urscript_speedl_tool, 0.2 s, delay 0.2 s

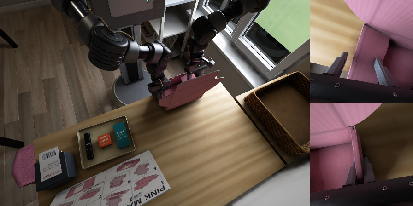R 67 695 356, 19 90 -40, -90 -1 -44, 10. L 253 642 457, 18 92 -35, -89 0 -46, 64. Base. Camera 720, 4 90 44, 100 -4 0

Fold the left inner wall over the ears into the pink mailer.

speedl(in_tool([0.000, 0.000, 0.000, 0.00, 0.00, 0.00]), a=5) # right
rq_move(255) # right
speedl(in_tool([-0.032, -0.014, 0.076, -0.02, 0.00, 0.01]), a=5) # left
rq_move(173) # left
set_base([0.000, 0.000, 0.00])
